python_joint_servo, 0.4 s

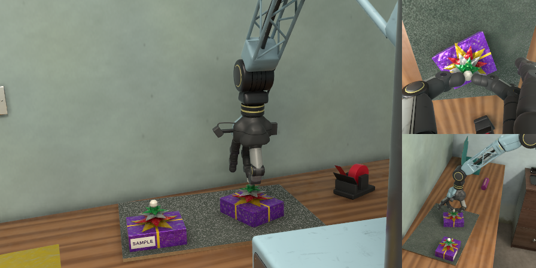R joints 1 49 2 87 -1 39 7, 840 15 109, 8 2 -100, 99 -9 8, 10, tips 0 -19 158, 30 95 176, 0 14 161, -30 95 176. Torso joints 523. Camera -253 371 509, 95 -20 -23, -21 -98 -5
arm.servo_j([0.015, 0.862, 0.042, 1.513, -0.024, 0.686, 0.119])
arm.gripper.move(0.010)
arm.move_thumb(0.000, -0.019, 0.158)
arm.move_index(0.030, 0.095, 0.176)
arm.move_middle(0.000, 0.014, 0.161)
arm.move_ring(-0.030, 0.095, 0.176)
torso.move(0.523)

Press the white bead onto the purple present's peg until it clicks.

arm.servo_j([0.015, 0.870, 0.042, 1.512, -0.024, 0.680, 0.120])
arm.gripper.move(0.000)
arm.move_thumb(0.000, -0.010, 0.153)
arm.move_middle(0.000, -0.002, 0.152)
